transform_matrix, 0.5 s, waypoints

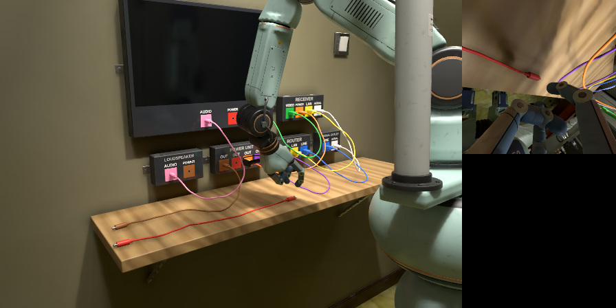R 353 78 858, 7 -58 -81, 10 -81 58, 33, tips 0 28 102, 20 11 147, -19 11 146. Base. Camera -368 763 1171, 81 -54 -22, -56 -83 -1
matrix: 0.993 0.099 0.070 0.353 0.121 -0.808 -0.577 0.078 0.000 0.581 -0.814 0.858; gripper: 0.033; thumb: 0.000 0.028 0.102; index: 0.020 0.011 0.147; middle: -0.019 0.011 0.146
base: 0.000 0.000 0.000

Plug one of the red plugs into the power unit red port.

matrix: 0.999 0.035 0.024 0.360 0.042 -0.818 -0.573 0.087 0.000 0.573 -0.819 0.804; thumb: 0.000 0.029 0.102; middle: -0.020 0.012 0.146
